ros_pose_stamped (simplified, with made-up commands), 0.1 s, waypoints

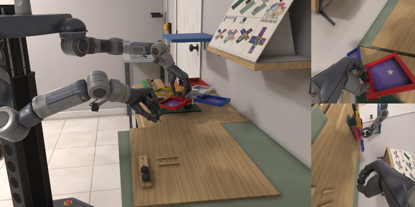R 630 34 157, 64 28 -72, -21 96 19, 18, tips 16 29 124, 24 62 126, 7 63 125, -10 43 56, -22 42 51. L 484 484 107, -1 0 -100, -99 -16 1, 30, tips 15 -24 124, 24 -69 125, 6 -69 125, -10 -41 63, -22 -40 57. Base. Camera 1159 -791 517, -51 80 -31, 85 53 -2
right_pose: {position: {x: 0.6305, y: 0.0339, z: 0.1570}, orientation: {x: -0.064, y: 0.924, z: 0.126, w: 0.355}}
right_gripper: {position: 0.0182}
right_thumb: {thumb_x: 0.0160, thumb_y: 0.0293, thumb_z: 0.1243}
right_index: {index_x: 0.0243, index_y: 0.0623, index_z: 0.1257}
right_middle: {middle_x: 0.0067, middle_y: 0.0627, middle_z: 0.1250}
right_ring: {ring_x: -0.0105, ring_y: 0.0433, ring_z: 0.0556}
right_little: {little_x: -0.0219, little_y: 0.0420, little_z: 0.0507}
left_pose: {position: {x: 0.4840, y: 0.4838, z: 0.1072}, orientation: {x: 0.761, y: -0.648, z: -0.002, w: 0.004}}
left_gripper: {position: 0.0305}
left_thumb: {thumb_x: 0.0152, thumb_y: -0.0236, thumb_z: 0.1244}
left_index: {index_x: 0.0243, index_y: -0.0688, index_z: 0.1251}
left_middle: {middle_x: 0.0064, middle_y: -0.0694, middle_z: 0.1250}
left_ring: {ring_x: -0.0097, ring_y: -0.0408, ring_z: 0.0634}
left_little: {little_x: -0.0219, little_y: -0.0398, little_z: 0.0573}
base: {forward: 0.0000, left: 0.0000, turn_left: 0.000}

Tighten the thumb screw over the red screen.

right_pose: {position: {x: 0.6305, y: 0.0340, z: 0.1572}, orientation: {x: -0.062, y: 0.925, z: 0.128, w: 0.353}}
right_gripper: {position: 0.0036}
right_thumb: {thumb_x: 0.0177, thumb_y: 0.0432, thumb_z: 0.1204}
right_index: {index_x: 0.0222, index_y: 0.0525, index_z: 0.1228}
right_middle: {middle_x: 0.0060, middle_y: 0.0592, middle_z: 0.1231}
right_ring: {ring_x: -0.0103, ring_y: 0.0429, ring_z: 0.0556}
right_little: {little_x: -0.0209, little_y: 0.0403, little_z: 0.0518}
left_pose: {position: {x: 0.4849, y: 0.4835, z: 0.1076}, orientation: {x: 0.905, y: -0.426, z: 0.000, w: 0.005}}
left_gripper: {position: 0.0307}
left_thumb: {thumb_x: 0.0153, thumb_y: -0.0230, thumb_z: 0.1244}
left_middle: {middle_x: 0.0064, middle_y: -0.0688, middle_z: 0.1250}
left_ring: {ring_x: -0.0097, ring_y: -0.0408, ring_z: 0.0654}
left_little: {little_x: -0.0209, little_y: -0.0397, little_z: 0.0593}
base: {forward: -0.0001, left: 0.0000, turn_left: 0.000}
